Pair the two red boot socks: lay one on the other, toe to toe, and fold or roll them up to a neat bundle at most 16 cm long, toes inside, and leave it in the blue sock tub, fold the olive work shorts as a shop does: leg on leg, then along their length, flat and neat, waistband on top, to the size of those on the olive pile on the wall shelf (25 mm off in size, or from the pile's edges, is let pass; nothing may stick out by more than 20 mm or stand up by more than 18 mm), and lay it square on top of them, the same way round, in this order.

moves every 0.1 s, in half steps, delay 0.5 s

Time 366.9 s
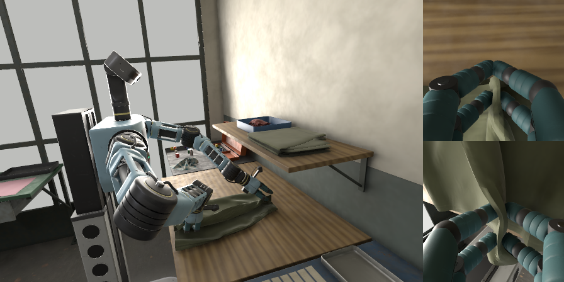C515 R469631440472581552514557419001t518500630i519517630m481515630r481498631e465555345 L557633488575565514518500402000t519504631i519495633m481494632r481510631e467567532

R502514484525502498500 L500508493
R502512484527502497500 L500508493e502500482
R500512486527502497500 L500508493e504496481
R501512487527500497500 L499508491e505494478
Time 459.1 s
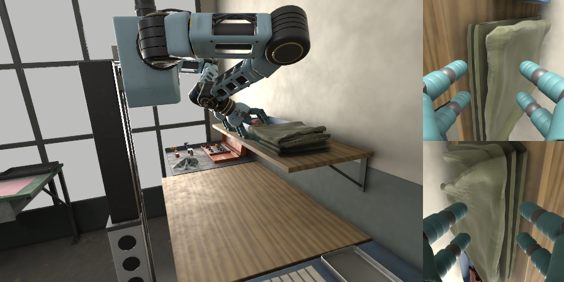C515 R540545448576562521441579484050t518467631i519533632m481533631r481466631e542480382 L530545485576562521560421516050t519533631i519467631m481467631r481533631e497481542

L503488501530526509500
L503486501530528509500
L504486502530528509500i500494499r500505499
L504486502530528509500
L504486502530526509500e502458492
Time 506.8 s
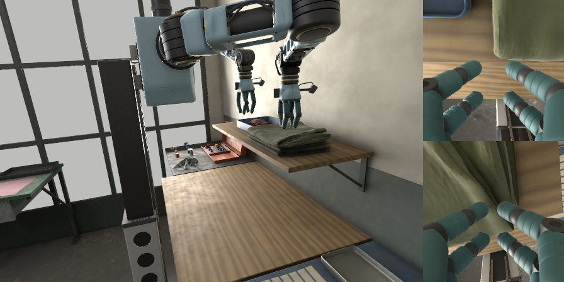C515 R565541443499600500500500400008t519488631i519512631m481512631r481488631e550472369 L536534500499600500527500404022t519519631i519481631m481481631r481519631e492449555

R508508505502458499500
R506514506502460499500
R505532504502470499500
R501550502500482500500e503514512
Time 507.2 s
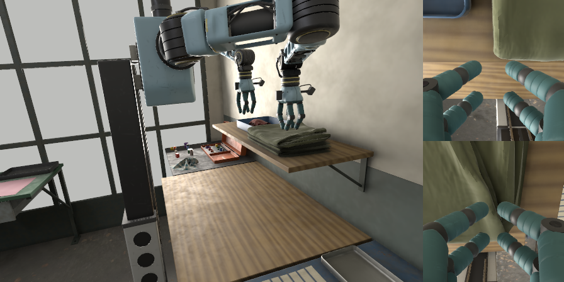C515 R566543444500600499524499403008t519488631i519512631m481512631r481488631e551473371 L536534500499600500527500404022t519519631i519481631m481481631r481519631e492449555

R500544500e504514514
R499526498
hold
hold
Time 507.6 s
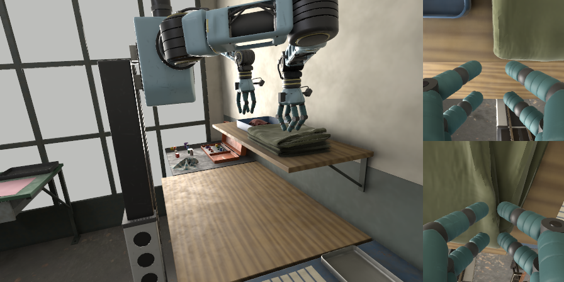C515 R568545445500600500546500411008t519488631i519512631m481512631r481488631e551474372 L536534500499600500527500404022t519519631i519481631m481481631r481519631e492449555

hold
hold
R497502499
R497506499
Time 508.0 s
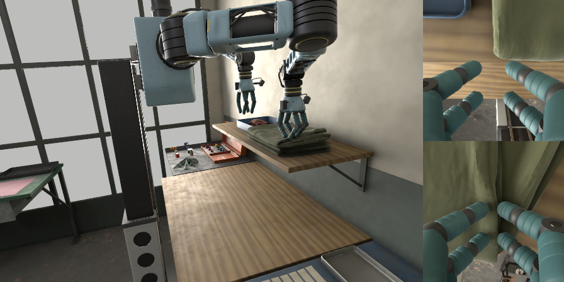C515 R569551445500600500553500415008t519488631i519512631m481512631r481488631e552476374 L536534500499600500527500404022t519519631i519481631m481481631r481519631e492449555

R497510499
R497512499
R497512499
R497512499
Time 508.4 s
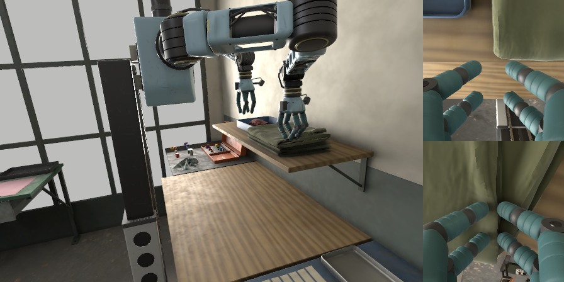C515 R568552445500600500553500415008t519488631i519512631m481512631r481488631e552476373 L536534500499600500527500404022t519519631i519481631m481481631r481519631e492449555

R497512499
R497512499
hold
Rr500499501
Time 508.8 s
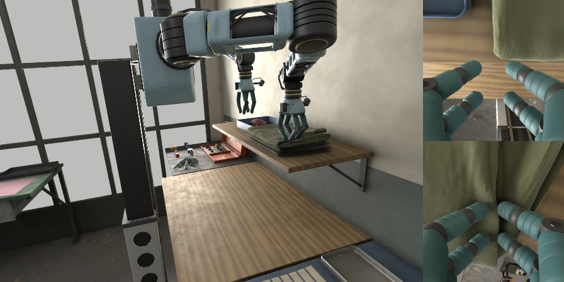C515 R568553445500600500553500415008t519488631i519512631m481512631r481488631e552477374 L536534500499600500527500404022t519519631i519481631m481481631r481519631e492449555

hold
Rt500498501r500498502
R499508498
Rt500498502
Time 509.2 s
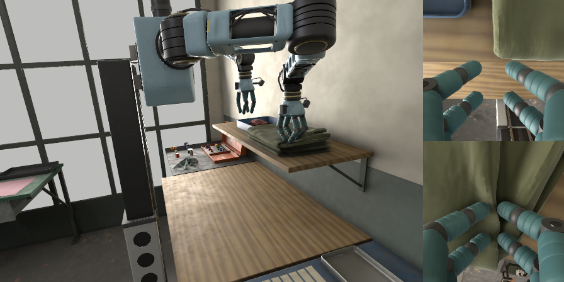C515 R568555445500600500553500415007t519489630i519512631m481512631r481489630e552477374 L536534500499600500527500404022t519519631i519481631m481481631r481519631e492449555

Rm500499500r500497502
R499510498t500497502
Rr500496502
hold
R499508498t500496501
Rr500495502
Rt500495501
R499510498r500495502
Rm500499500r500495502
R499508498t499496502r500494502
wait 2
Rt500496502
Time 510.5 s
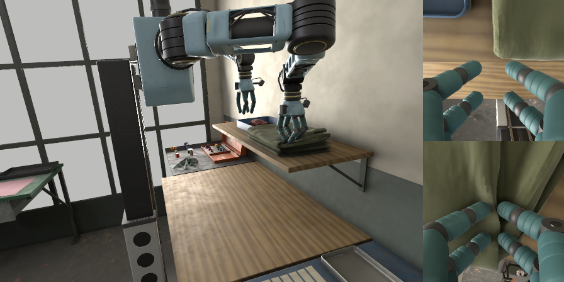C515 R568555445500600500553500415007t519488631i519512631m481512631r481489631e552478374 L536534500499600500527500404022t519519631i519481631m481481631r481519631e492450555

R497510499
hold
hold
R497508499
Rr500494502
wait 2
R497476499
R496450498497498499500
R488428496t500496501m500501500
R476420489t500501499r500499500
R466418484t500503499r500504499
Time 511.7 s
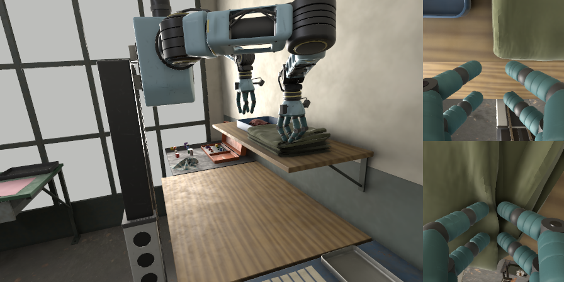C515 R568555445500600500553500415007t519488631i519512631m481511631r481488631e552478374 L536534500499600500527500404022t519519631i519481631m481481631r481519631e492450555

R463424479
R472446482t500502499r500504499
R485470491
hold
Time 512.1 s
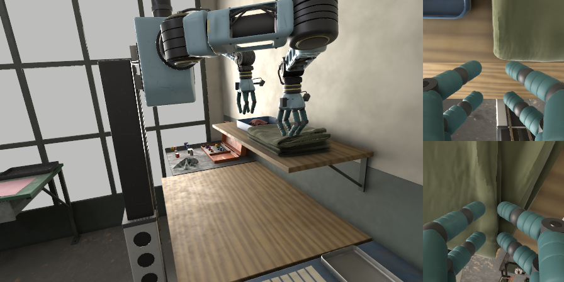C515 R568547445500600500554500416011t518484633i519512631m481512631r481483633e551475373 L537534500499600500527500404022t519519631i519481631m481481631r481519631e492450555

hold
hold
hold
R490496495t500488500i500512500m500512500r500489499 L490494499t500512500i500488500m500488500r500512500
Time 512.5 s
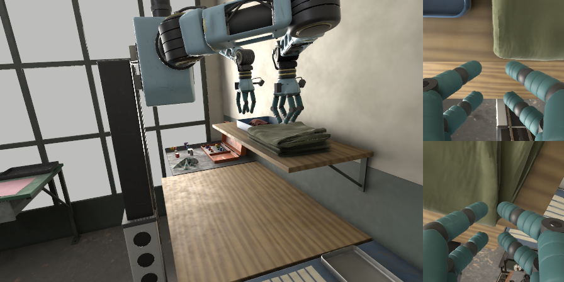C515 R563536442501600500554499416008t518487631i519512631m481512631r481487632e550470368 L536534500499600500527500404022t519519631i519481631m481481631r481519631e492449555

R483492492t500477500i500524500m500524500r500477499 L486492500t500524500i500476500m500476500r500524500
R479488490t500467500i500535500m500534500r500466500 L481490500t500534500i500466500m500465500r500535500
R476486489t500465500i500540500m500539500r500460500 L481488500t500536500i500465501m500465501r500535501
R476486489t500468500i500532500m500532500r500468500 L481488500t500524500i500475500m500475500
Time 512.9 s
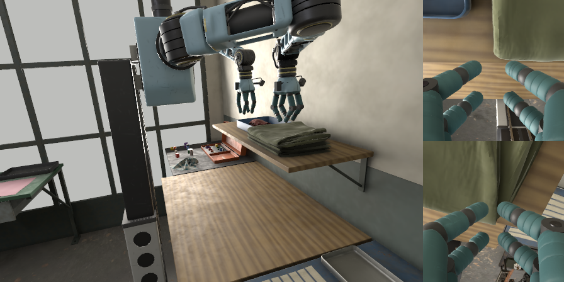C515 R563535442500600499554499416008t518488631i519512631m481512631r481487632e549469368 L536534500499600500527500404022t519519631i519481631m481481631r481519631e492449555

R475486490i500522500m500523499r500477499 L482488502i500482499m500483499r500517499
R476486489t500488499i500513499m500514499r500486499 L482488502t500505499
R476486489i500507499m500507499 L482488502m500495499r500505499
R476486489 L481488500
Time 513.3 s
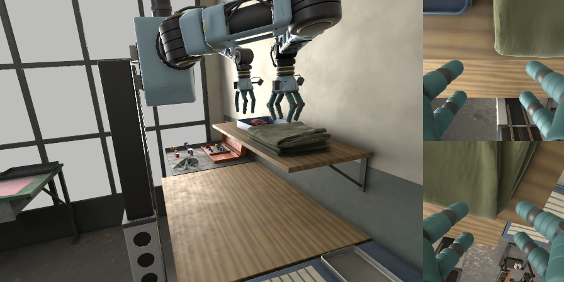C515 R561534441500600499554499416057t518462632i519536632m481536632r481464632e549469367 L535533500499600500527500404073t519546632i519457632m481457632r481543632e491449555

R476486489501500502500 L479488501
R476486489 L479488501
R476486489 L479488501
R477486491500500500500 L481490500
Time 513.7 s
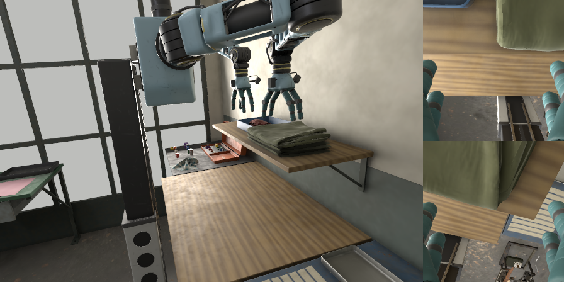C515 R557532440500600499554499416112t518435631i519564632m481564632r481436632e548468365 L532531500499600500527500404112t519565632i519435632m481435631r481564632e489448557

R477486491 L481490500
R477486491e495490492 L481488500499502498500
R477488491e493486490 L482488502
R483492492e496492493
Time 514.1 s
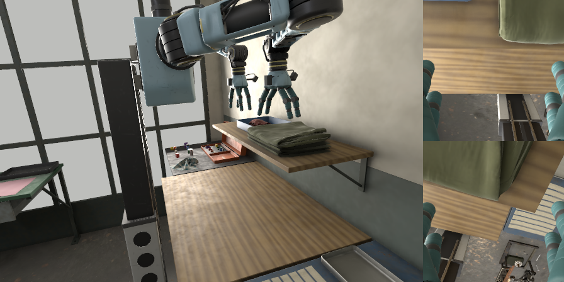C515 R553530438500600500554500416112t518434631i519565631m481566631r481433631e547468362 L529529500500600500527500404112t519566631i519434631m481434631r481566631e486448558

R488496496 L490496499
hold
hold
hold
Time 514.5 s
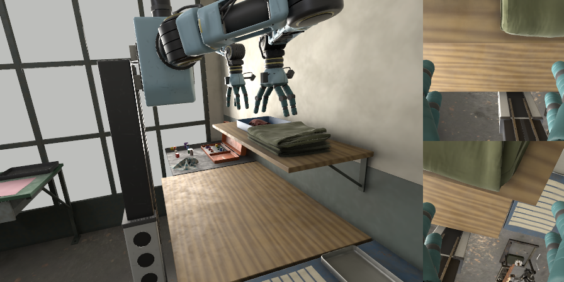C515 R550527436500600500554500416112t518434631i519565631m481566631r481433631e546467361 L527527501500600500526500404112t519566631i519434631m481434631r481566631e484448559

B497500500
B488500500
B475500500
L489496498502500499500 B461500500
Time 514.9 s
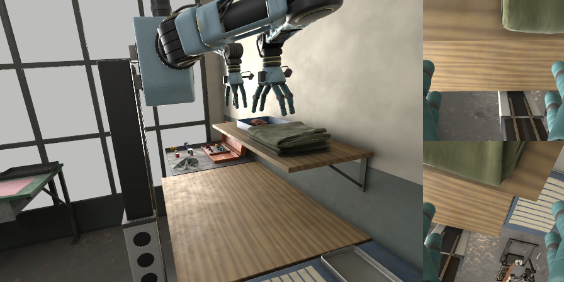C515 R548527436500600500554500416112t518434631i519565631m481566631r481433631e545466360 L525527501500600499526499403112t519566631i519434631m481434631r481566631e483447560

B449500500
B440500500
B435500500
L500500500 B433500500
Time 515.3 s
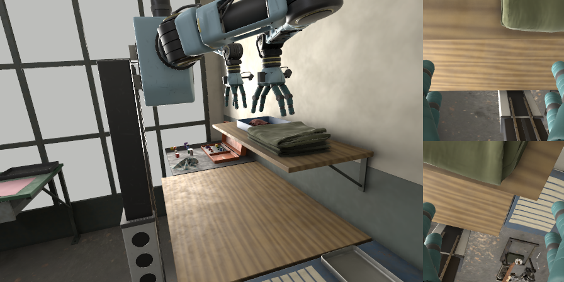C515 R547527435499600500554500416112t518434631i519565631m481566631r481433631e544466359 L524527500500600499526499403112t519566631i519434631m481434631r481566631e481447559

B434500501
B438500501
R503500501 B445500500
B454500499
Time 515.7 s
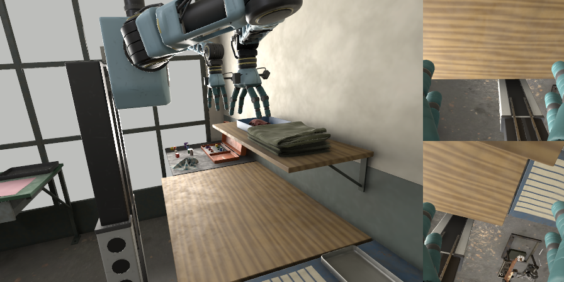C515 R525526429500600500554500416112t518434631i519565631m481566631r481433631e525465354 L501526494500600500526500403112t519566631i519434631m481434631r481566631e462447554

B465500499
B480500501
hold
hold
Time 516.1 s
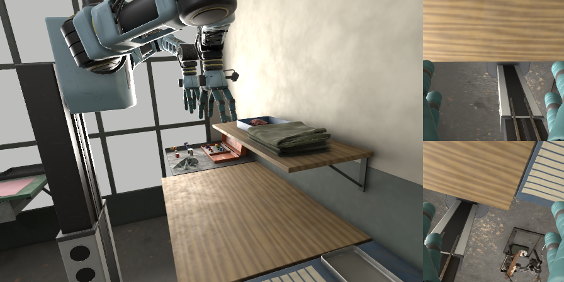C515 R500526423500600500554500416112t518434631i519565631m481566631r481433631e500466347 L476526488500600500526500404112t519566631i519434631m481434631r481566631e437447547

hold
hold
hold
hold
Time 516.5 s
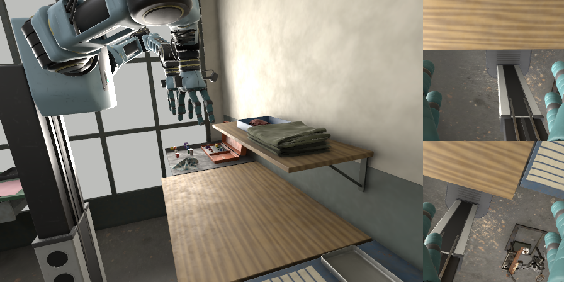C515 R485526417501600501554500416112t518434631i519565631m481566631r481433631e485466342 L462525482501600501526501403112t519566631i519434631m481434631r481566631e423447542

hold
hold
hold
hold
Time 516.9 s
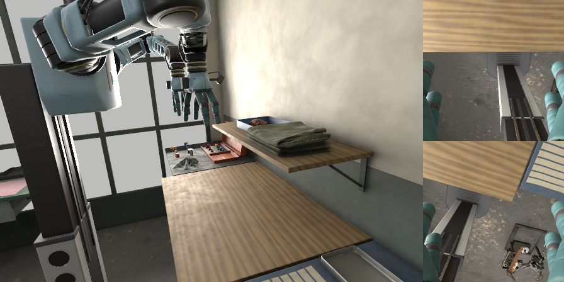C515 R490527421499600499554500416112t518434631i519565631m481566631r481433631e486466343 L467527486499600500526500403112t519566631i519434631m481434631r481566631e423447543

hold
hold
R493498497502500499500
R493498497500500500500
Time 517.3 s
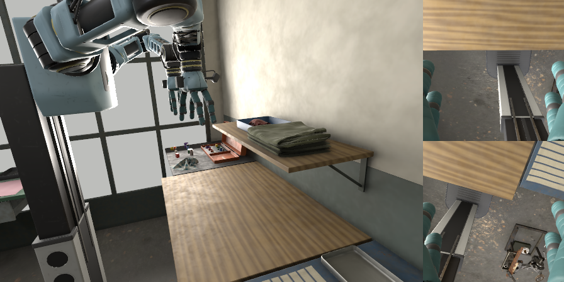C515 R487526419500600500554500416112t518434631i519565631m481566631r481433631e485465343 L464526483500600500526500403112t519566631i519434631m481434631r481566631e422447543

hold
hold
hold
hold
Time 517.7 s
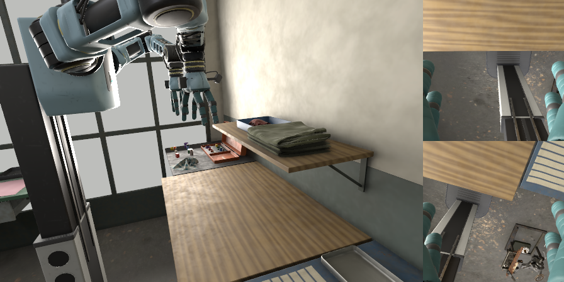C515 R489527420500600500554500416112t518434631i519565631m481566631r481433631e485466343 L465527484500600500526500403112t519566631i519434631m481434631r481566631e422447543

hold
hold
hold
hold
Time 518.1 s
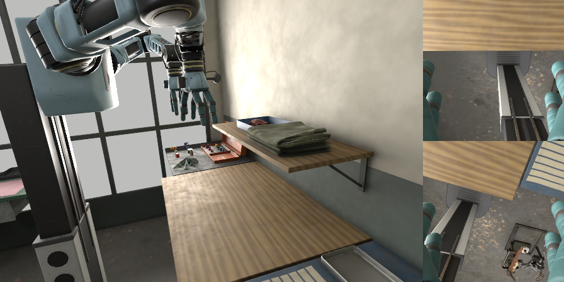C515 R488527419499600500554500416112t518434631i519565631m481566631r481433631e485466343 L465527484500600500526500403112t519566631i519434631m481434631r481566631e422447543

hold
hold
hold
hold
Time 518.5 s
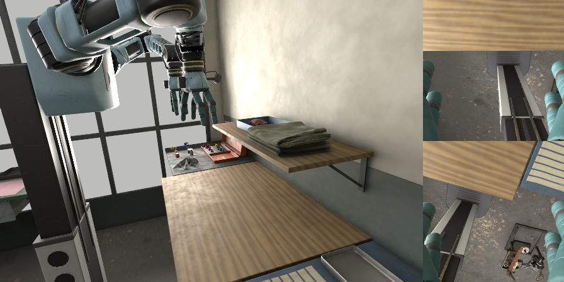C515 R488527419499600500554500416112t518434631i519565631m481566631r481433631e485466343 L465527484500600500526500403112t519566631i519434631m481434631r481566631e422447543

hold
hold
hold
hold
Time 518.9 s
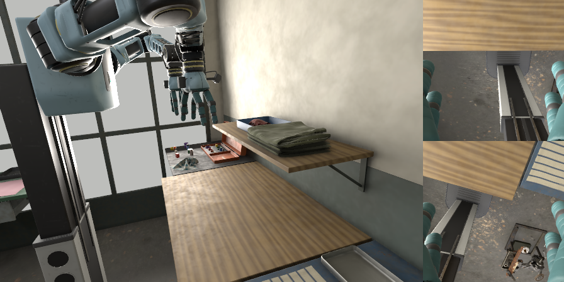C515 R488527419499600500554500416112t518434631i519565631m481566631r481433631e485466343 L465527484500600500526500403112t519566631i519434631m481434631r481566631e422447543

done
